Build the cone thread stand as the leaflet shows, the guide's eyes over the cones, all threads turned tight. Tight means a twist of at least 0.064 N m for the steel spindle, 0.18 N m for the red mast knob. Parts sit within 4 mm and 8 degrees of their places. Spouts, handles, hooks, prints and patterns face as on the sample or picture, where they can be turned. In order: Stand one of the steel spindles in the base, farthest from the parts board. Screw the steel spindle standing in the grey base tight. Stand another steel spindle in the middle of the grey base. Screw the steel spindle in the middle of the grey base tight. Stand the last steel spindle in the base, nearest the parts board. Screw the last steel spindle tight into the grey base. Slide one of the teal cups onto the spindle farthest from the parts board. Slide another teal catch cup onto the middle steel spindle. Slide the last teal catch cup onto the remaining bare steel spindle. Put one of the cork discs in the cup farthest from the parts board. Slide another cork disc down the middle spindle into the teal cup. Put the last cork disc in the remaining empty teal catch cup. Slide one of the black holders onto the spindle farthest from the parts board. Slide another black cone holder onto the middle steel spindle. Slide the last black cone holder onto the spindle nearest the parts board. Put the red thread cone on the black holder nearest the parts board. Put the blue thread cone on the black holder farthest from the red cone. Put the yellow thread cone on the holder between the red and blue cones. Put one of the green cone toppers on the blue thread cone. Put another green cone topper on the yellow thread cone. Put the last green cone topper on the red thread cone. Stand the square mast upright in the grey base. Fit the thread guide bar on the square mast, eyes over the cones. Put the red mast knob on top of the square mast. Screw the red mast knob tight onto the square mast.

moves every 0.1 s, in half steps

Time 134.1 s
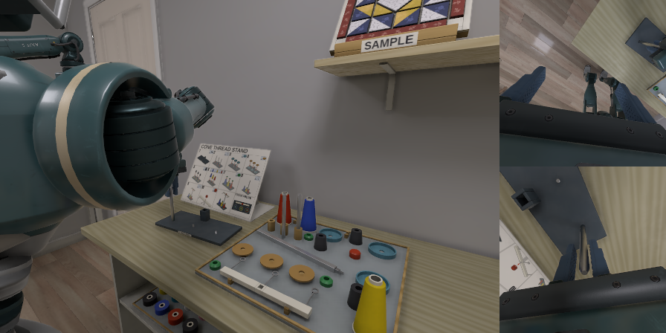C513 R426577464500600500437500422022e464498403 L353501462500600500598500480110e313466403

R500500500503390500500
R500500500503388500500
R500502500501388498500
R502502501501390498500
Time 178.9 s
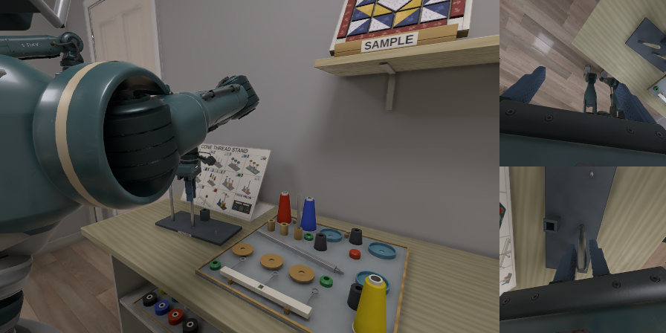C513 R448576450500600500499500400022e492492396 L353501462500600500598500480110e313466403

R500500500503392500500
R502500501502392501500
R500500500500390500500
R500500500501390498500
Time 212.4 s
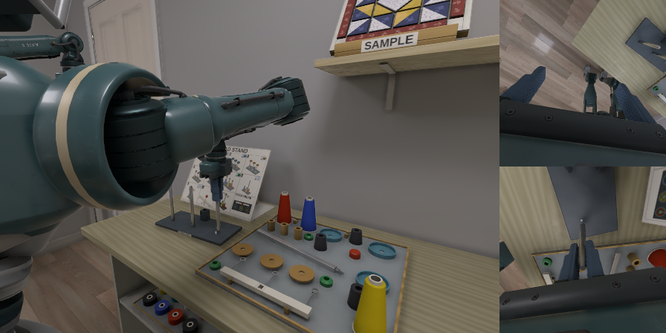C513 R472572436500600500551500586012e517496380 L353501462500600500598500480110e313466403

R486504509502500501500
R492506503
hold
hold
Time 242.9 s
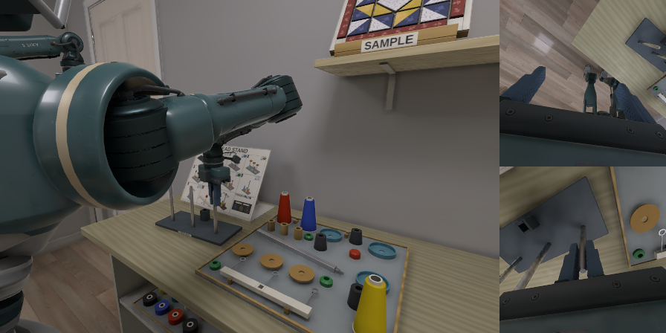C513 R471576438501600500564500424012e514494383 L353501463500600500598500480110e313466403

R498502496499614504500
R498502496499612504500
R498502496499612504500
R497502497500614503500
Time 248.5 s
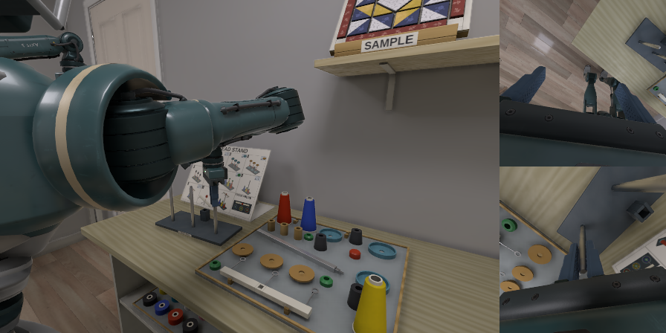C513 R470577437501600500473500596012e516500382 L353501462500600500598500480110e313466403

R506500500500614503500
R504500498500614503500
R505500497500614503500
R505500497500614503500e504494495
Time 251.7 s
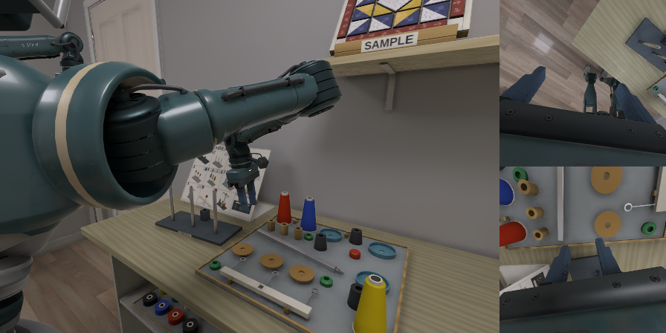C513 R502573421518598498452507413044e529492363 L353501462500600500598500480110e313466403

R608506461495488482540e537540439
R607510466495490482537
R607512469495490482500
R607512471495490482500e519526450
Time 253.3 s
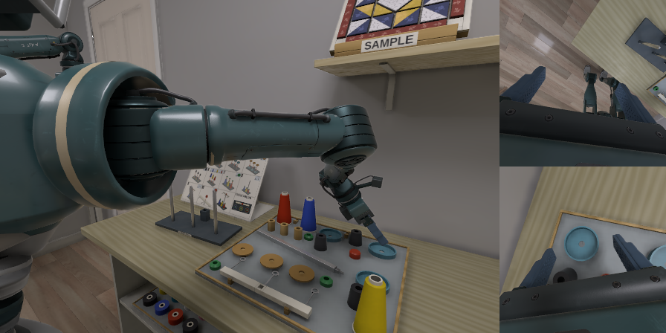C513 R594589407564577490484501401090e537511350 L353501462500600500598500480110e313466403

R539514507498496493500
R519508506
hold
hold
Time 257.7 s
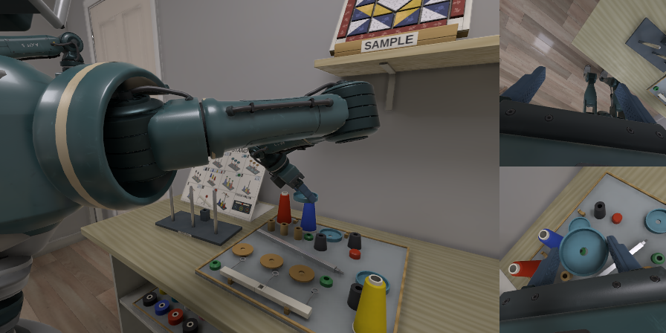C513 R540563422565574518527500404073e537501347 L353501462500600500598500480110e313466403

R394478527500480500500
R394480527499478502500e478484553
R393482526499478502500e475476553
R391482524500478500500
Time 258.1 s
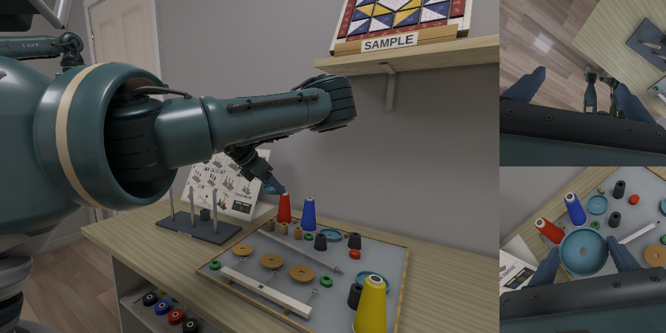C513 R516559428561574528542500409073e533498358 L353501462500600500598500480110e313466403

R393482526500478500500
R391484527500478500500
R390488526500478500500
R390490526500478500500e448484566
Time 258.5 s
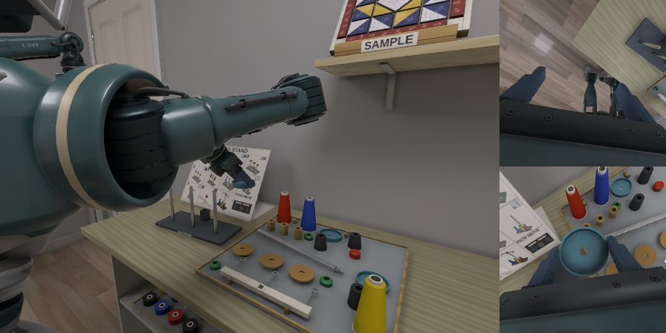C513 R493556434556574538556499417073e524495372 L353501462500600500598500480110e313467403

R391490524500478503500
R390492526500478503500
R390496526500478500500
R390496526500478500500
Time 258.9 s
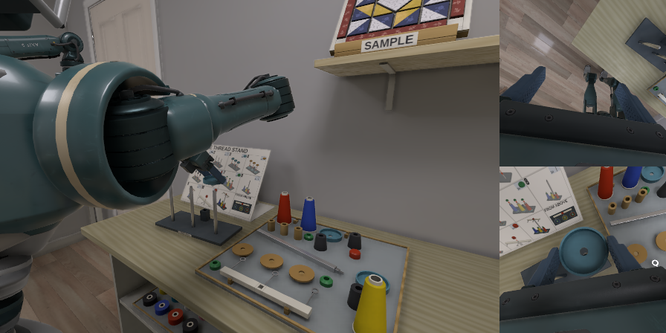C513 R469554439549574546569499428073e511494385 L353501462500600500598500480110e313466403

R390498526500478500500e427494550
R390500526500478500500e422494546
R390504526500478500500
R392508523502478501500
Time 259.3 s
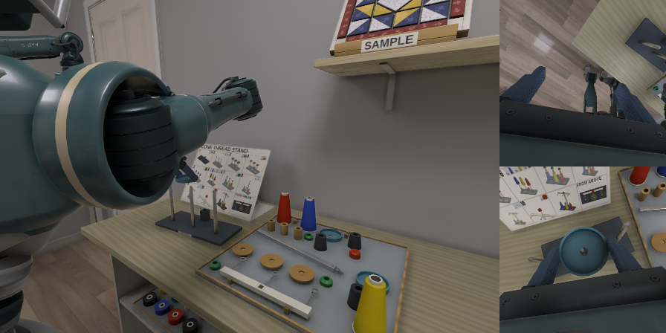C513 R445555445541574553580499440073e494493396 L353501462500600500598500480110e313466403

R402514521502480501500
R418518518500484500500
R440520514499488502500
R461518508502492501500
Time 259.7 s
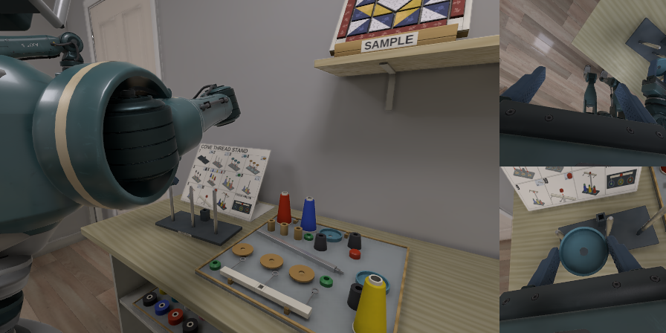C513 R429558448535574557586500449073e481497401 L353501462500600500598500480110e313466403

R482510503
R494504500500498500500
hold
hold
hold
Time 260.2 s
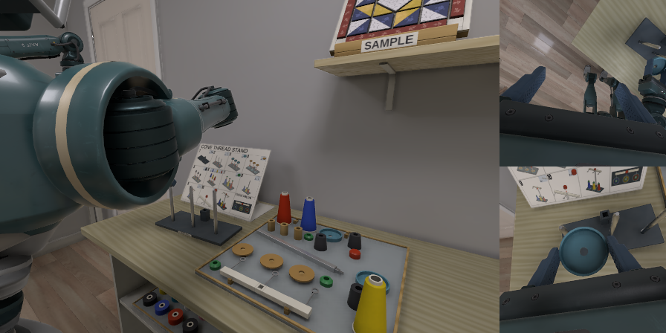C513 R427559449534574558587500450073e479498401 L353501462500600500598500480110e313466403

hold
R499500534
R497502567
R497504574
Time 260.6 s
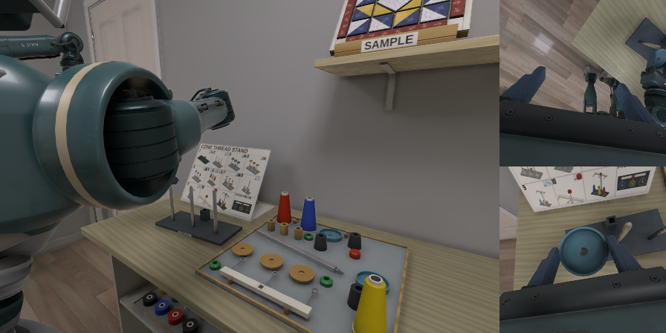C513 R427560458534574558586499450073e478499402 L353501462500600500598500480110e313466403

R496504563
R499506541500500500500
R499508520
R499512507
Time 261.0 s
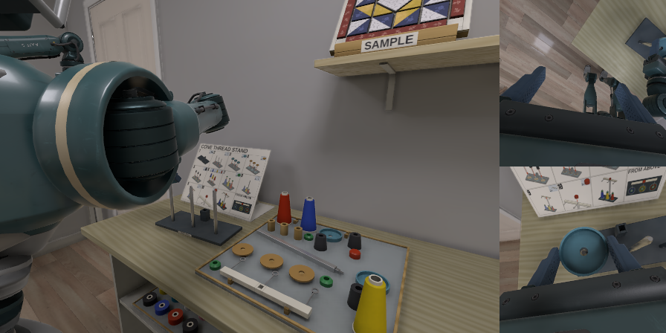C513 R427561465534574557586499450073e474501403 L353501462500600500598500480110e313466403

R499518502
R500522500
R500528500e493508502
R500542500
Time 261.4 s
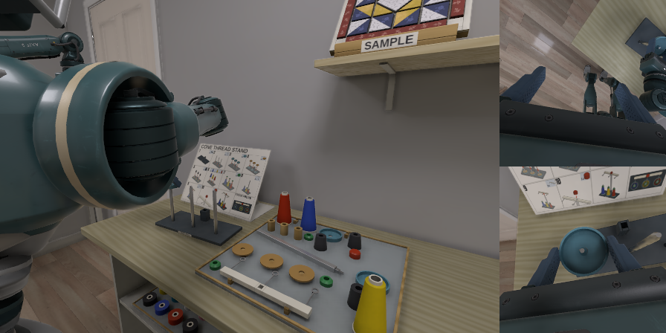C513 R427567465534574558586499450073e473503403 L353501462500600500598500480110e313466403

R500560500
R502576501
R499586502
R500590500
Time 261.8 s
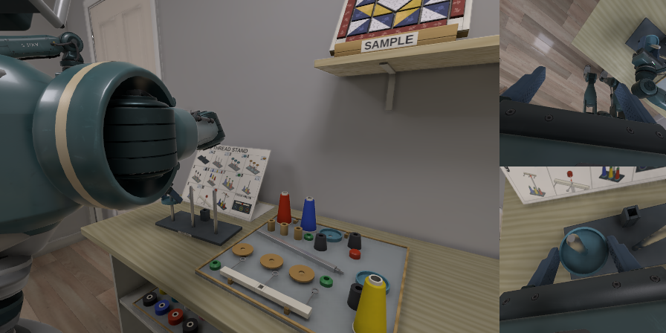C513 R426584465534574558586499450073e471512403 L353501462500600500598500480110e313466403

R502588501
R502580501
R500570500
R500544500
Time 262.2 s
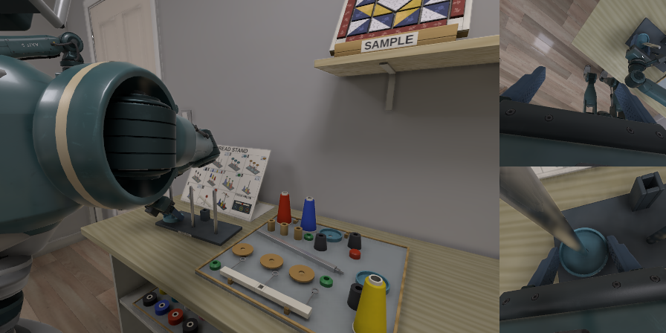C513 R427600465534574558586499450073e467523402 L353501462500600500598500480110e313466403

R500518500500500500511
hold
hold
hold
hold
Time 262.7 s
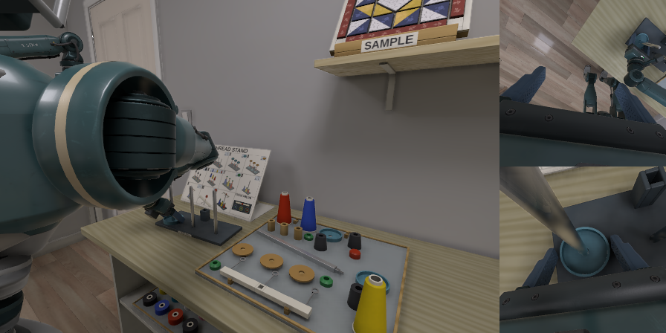C513 R426600465534574558587499450084e466524402 L353501462500600500598500480110e313466403

hold
R498492490499502502500
R493480478497506503500
R487470457496510507500
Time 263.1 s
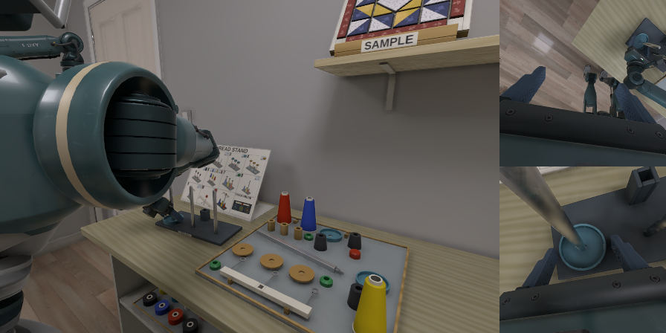C513 R425598462535575556585500447084e467523402 L353501463500600500598500480110e313466403

R487470433495516509500e516474503
R501472413494522510500
R522476405494526510506
R546480405494528510500
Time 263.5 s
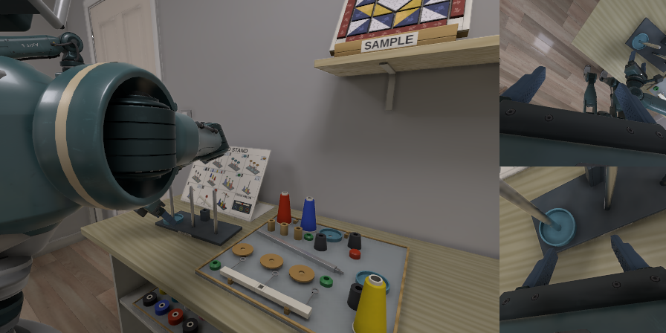C513 R427592443537580547575504434084e473519402 L353501462500600500598500480110e313466403

R563482409492528509500
R575484417492528509500
R581484425493530508500
R589486432492530506500
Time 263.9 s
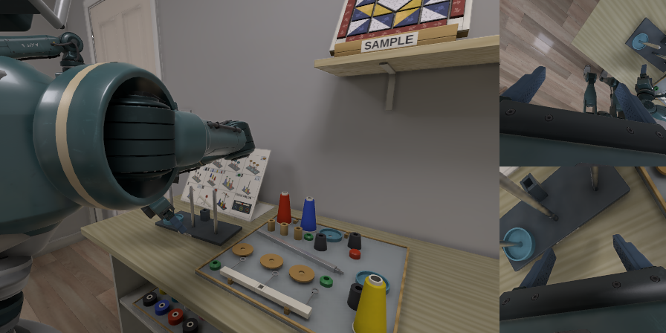C513 R443589426540585535560505420090e490518398 L353501462500600500598500480110e313466403

R592488437492530506500e584490462
R595490440493530505500e583484456
R598490442495530503500
R600492446495530503500
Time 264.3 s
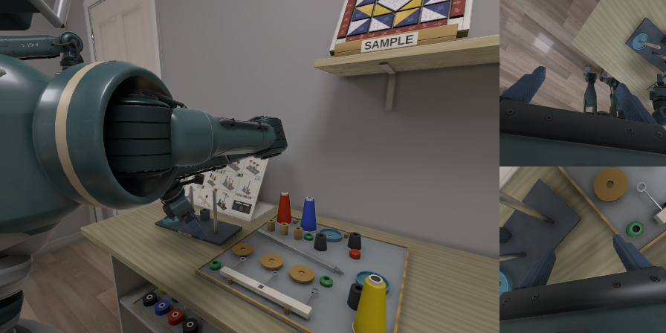C513 R464587413543588522540503409090e508515389 L353501462500600500598500480110e313466403

R599492451494530500500
R597492452494530500500
R599492454494530500500e566482425
R602492456496530499500
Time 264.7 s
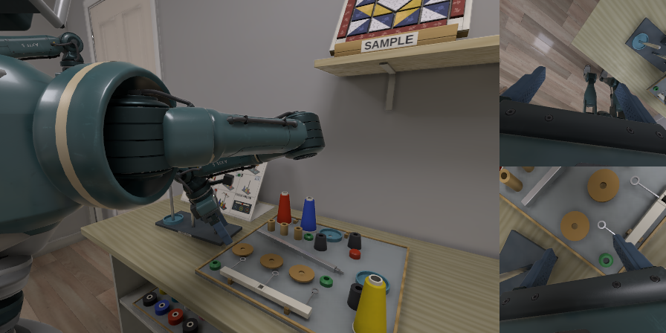C513 R485585403545589509519500402090e525513373 L353501462500600500598500480110e313466403

R602494456494530498500
R602494456495530496500
R602494459495530496500
R602496462497530495500
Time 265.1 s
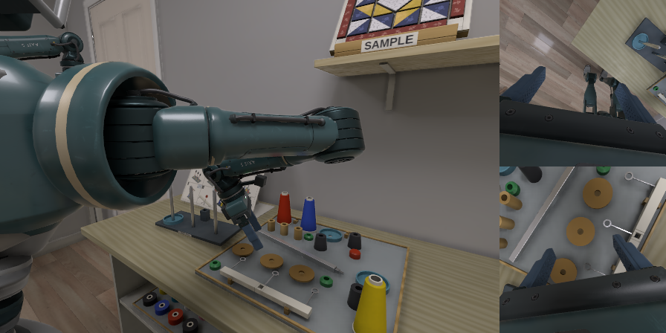C513 R507584394548588495496497400090e535511354 L353501462500600500598500480110e313466403

R604496463497530495500e523488425
R604496463495528493500
R602496465497528492500
R604500466496530489500
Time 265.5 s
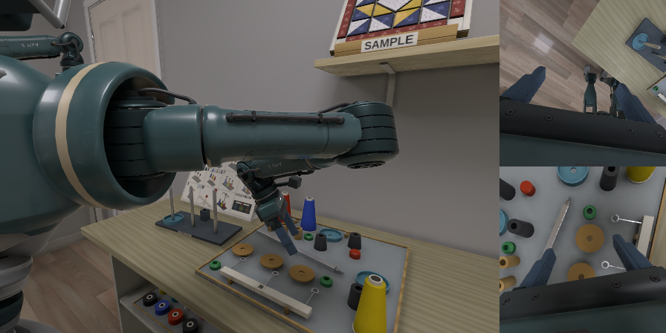C513 R530583386550585483475495403090e540510337 L353501462500600500598500480110e313466403

R604500466496530489500
R604502466496528489500
R605502467498526487500
R604506469498526487500
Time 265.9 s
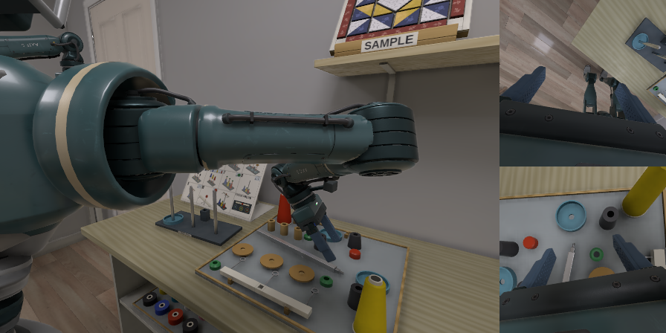C513 R553583379552580470455496411090e540510328 L353501462500600500598500480110e313466403

R602508472498526487500
R590514475498524487500
R577518479499520489500
R553522488499512492500e501500517
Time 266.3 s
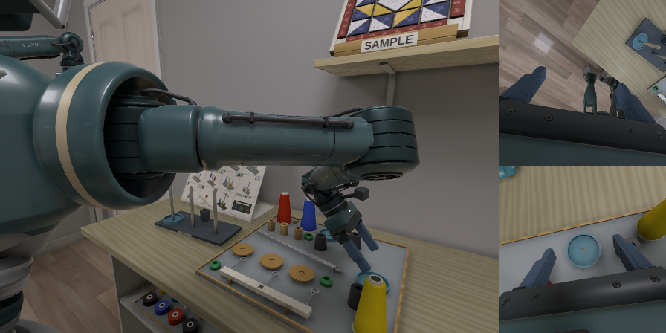C513 R571587373552575460440499420090e540511328 L353501462500600500598500480110e313466403

R532522494500506494500
hold
R501504498
R500500500500500500500
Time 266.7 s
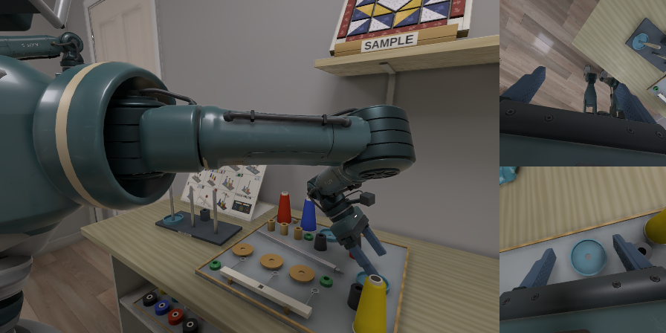C513 R574589373553574459439500421090e540511330 L353501462500600500598500480110e313466403

R500500500
R499502502
R496514502
R494526500499502502500
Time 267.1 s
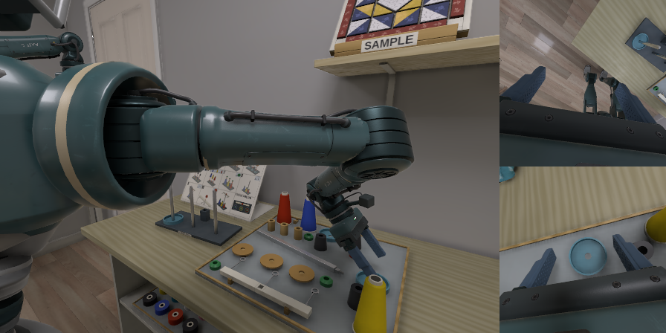C513 R573591373553574458439499421090e540511331 L353501462500600500598500480110e313466403

R496540499
R499546502
R500542500
R500532500
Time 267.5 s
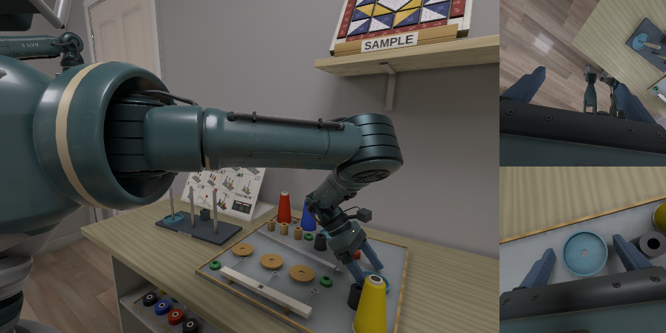C513 R573600373552574458438499422090e540514335 L353501462500600500598500480110e313466403

R498520499
R499510502
hold
R500502500
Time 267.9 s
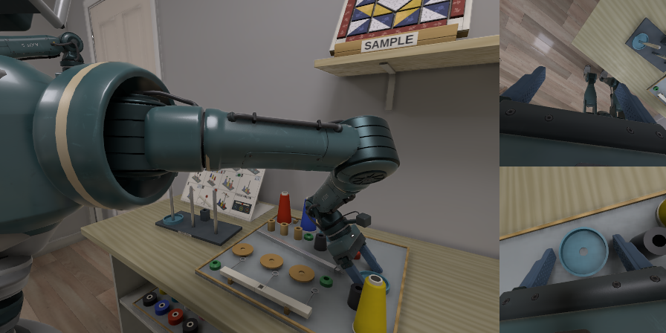C513 R573602373552574458438499422090e539515337 L353501462500600500598500480110e313466403

R500500500500500500494
hold
R500500500500500500494
hold
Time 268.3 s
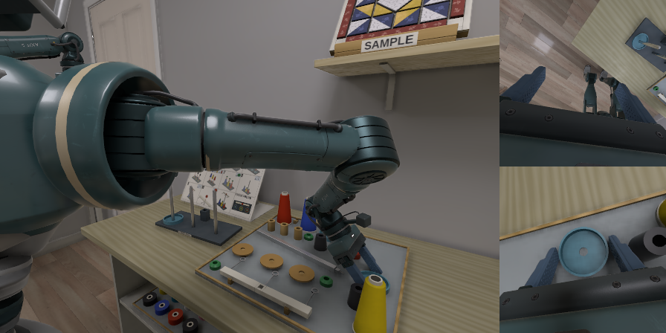C513 R573602373552574458438499422078e539515337 L353501462500600500598500480110e313466403

R500500500500500500494
hold
R500500500500500500494
hold
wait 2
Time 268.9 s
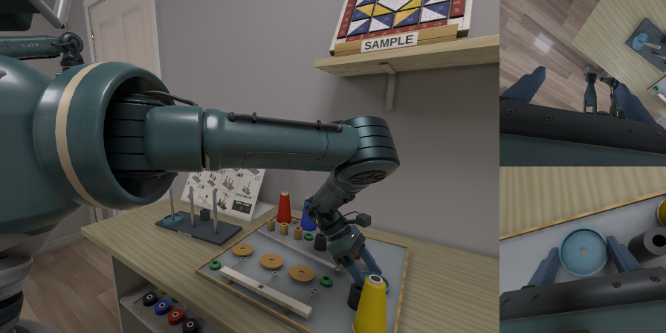C513 R573602373552574458438499422073e539515337 L353501462500600500598500480110e313466403

R500488500
R499474502500498500500
R489460512500494500500
R477452523500488500500
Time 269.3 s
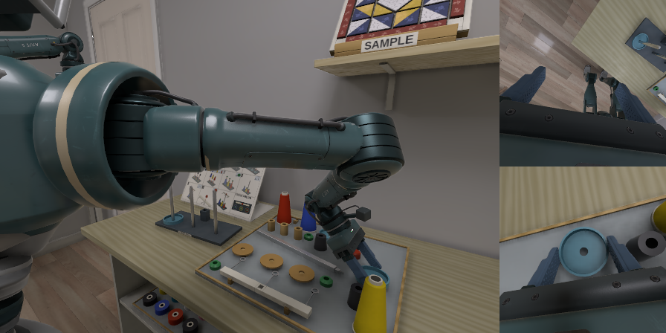C513 R572597374553574459440499420073e540514334 L353501462500600500598500480110e313466403

R461446538500480500500
R447444552500474500500
R436446561500470497500e500484518
R429450566500466497500e498484527
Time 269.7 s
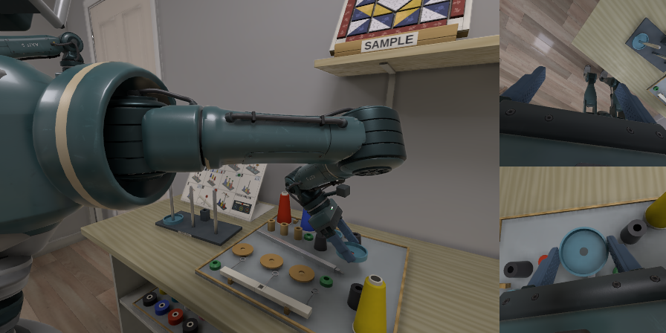C513 R561585384560574470455499411073e540511335 L353501462500600500598500480110e313466403

R425452567500464500500e496486531
R422454565500464500500
R419456562500464500500
R416460562500464500500
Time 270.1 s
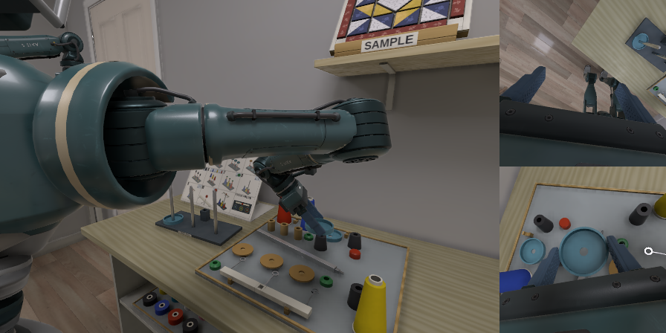C513 R544575399566574487481500402073e539508342 L353501462500600500598500480110e313466403

R414462563500464500500
R412462558500462500500e484482552
R409464556500462500500e480476557
R406466553500462500500
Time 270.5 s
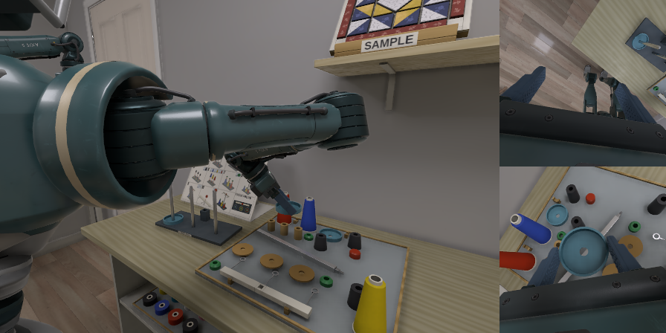C513 R525567412567574506509499400073e535504354 L353501462500600500598500480110e313466403

R404468552500462500500
R403470548500464500500
R401470546500464500500
R399472542500462500500e461478557
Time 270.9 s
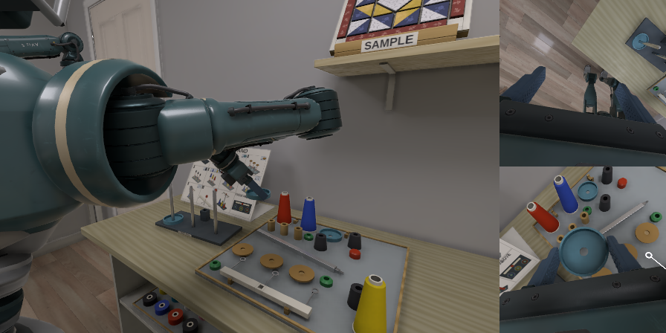C513 R504560422563574524536499407073e529502367 L353501462500600500598500480110e313466403

R396476540502460501500
R396478537502462501500
R396480534500462500500
R396486531499462502500
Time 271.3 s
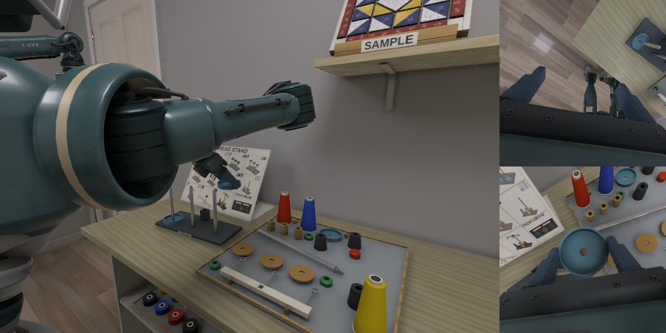C513 R482555430553574541561500421073e519498378 L353501462500600500598500480110e313466403

R393492529499462502500e447488549
R394498524500464500500e445492548
R404508519502466501500e446498541
R417516516502470501500
